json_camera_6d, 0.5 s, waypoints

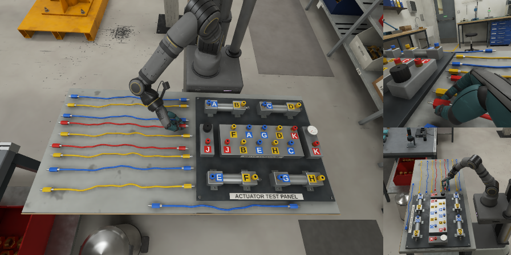R -39 -8 714, 76 29 58, -1 90 -43, 1, tips 13 30 104, 13 50 105, 5 37 57. Base. Camera 1482, 5 -44 -89
{"arm": {"position": [-0.039, -0.008, 0.714], "rotation": [0.650, -0.324, -0.687, -0.011, 0.901, -0.434], "gripper": 0.001, "thumb": [0.013, 0.030, 0.104], "index": [0.013, 0.050, 0.105], "middle": [0.005, 0.037, 0.057]}, "base": [0.000, 0.000, 0.000]}

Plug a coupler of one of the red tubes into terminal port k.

{"arm": {"position": [-0.037, -0.029, 0.672], "rotation": [0.650, -0.324, -0.688, -0.010, 0.901, -0.434], "gripper": 0.000, "thumb": [0.016, 0.055, 0.092], "index": [0.018, 0.025, 0.092], "middle": [0.005, 0.037, 0.054]}, "base": [0.000, 0.000, 0.000]}
